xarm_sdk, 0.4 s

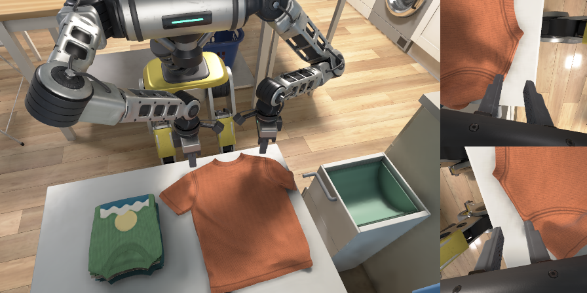R 253 -41 756, 7 0 -100, 100 0 7, 30. L 253 185 755, 7 0 -100, -97 22 -7, 29. Base. Camera 748 -79 1439, -60 15 -79, 24 97 1
right.set_servo_cartesian([253.0, -41.3, 756.3, 176.2, 0.0, 89.9])
right.set_gripper_position(230)
left.set_servo_cartesian([253.0, 185.0, 755.2, -176.2, 0.6, -102.6])
left.set_gripper_position(228)
base.move(0.0, 0.0, 0.0)

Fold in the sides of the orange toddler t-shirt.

right.set_servo_cartesian([254.9, -44.7, 771.2, 178.2, -0.1, 91.2])
right.set_gripper_position(254)
left.set_servo_cartesian([268.7, 177.2, 774.3, -177.7, 0.5, -111.4])
base.move(0.1, 0.0, 0.0)
